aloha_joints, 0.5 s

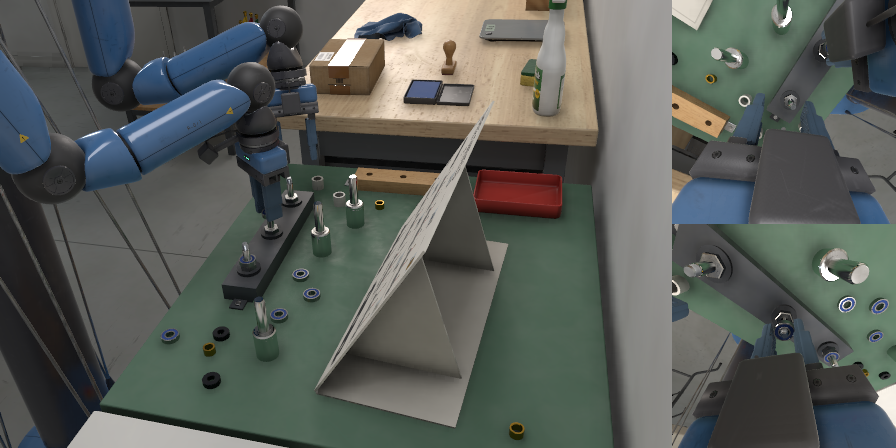R joints -49 11 91 0 -102 0, 359 104 83, 0 0 -100, 75 -66 0, 27. L joints 12 -9 121 18 -108 -75, 383 215 133, 11 -28 -96, -93 -36 0, 50. Torso joints 762. Base. Camera 744 -810 669, -23 81 -54, 97 24 -7
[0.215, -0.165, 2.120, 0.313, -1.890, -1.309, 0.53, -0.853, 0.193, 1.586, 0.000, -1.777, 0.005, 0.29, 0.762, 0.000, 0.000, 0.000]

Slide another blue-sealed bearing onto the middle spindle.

[0.215, -0.165, 2.120, 0.313, -1.890, -1.309, 0.53, -0.852, 0.189, 1.554, 0.000, -1.742, 0.004, 0.00, 0.762, 0.000, 0.000, 0.000]
